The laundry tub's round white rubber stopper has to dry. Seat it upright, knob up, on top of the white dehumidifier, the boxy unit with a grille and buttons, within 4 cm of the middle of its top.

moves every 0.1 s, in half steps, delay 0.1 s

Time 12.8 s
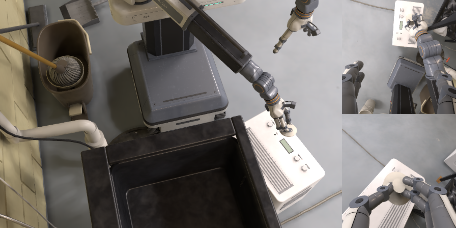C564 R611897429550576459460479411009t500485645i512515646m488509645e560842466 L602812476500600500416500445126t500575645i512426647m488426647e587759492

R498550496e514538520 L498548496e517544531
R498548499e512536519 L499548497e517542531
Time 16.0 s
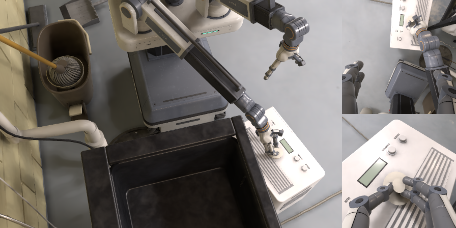C564 R609952426547580463461482410009t500485645i512515646m488509645e561895462 L602856476500600500416500445126t500575645i512426647m488426647e587805492

R498506499
hold
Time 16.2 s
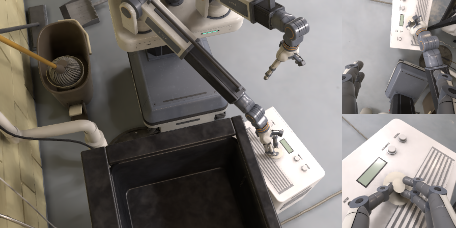C564 R609952426547580463461482410009t500485645i512515646m488509645e561895462 L602856476500600500416500445126t500575645i512426647m488426647e587805492

hold
hold
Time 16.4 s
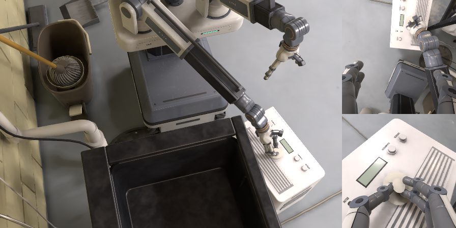C564 R609953426547580463461482410009t500485645i512515646m488509645e561896462 L602856476500600500416500445126t500575645i512426647m488426647e587805492

hold
R500504500
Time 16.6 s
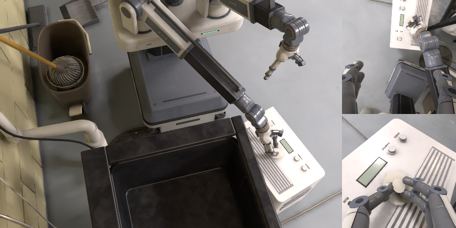C564 R609953426547580463461482410009t500485645i512515646m488509645e561896462 L602856476500600500416500445126t500575645i512426647m488426647e587805492

hold
hold
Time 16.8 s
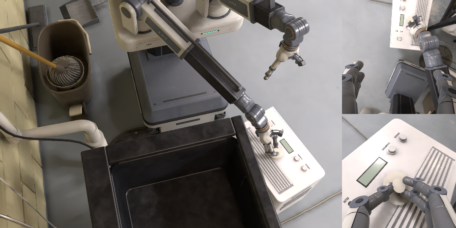C564 R609953426547580463461482410009t500485645i512515646m488509645e561896462 L602856476500600500416500445126t500575645i512426647m488426647e587805492

R498504499
hold
